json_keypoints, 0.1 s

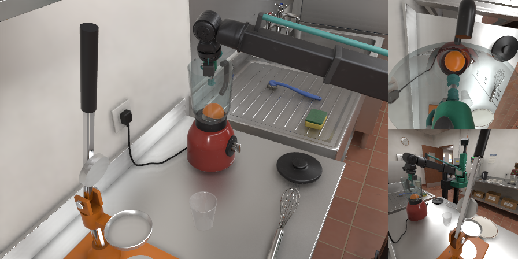R 195 -860 296, -17 -3 -99, -36 93 4, 40. Camera 1081 -389 836, -70 -42 -58, -50 86 -3
{"arm": {"points": [215.1, -856.8, 414.6, 205.8, -887.9, 295.2, 184.0, -832.1, 297.4]}}

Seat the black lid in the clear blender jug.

{"arm": {"points": [215.0, -856.2, 462.5, 205.7, -887.3, 343.2, 183.9, -831.4, 345.4]}}
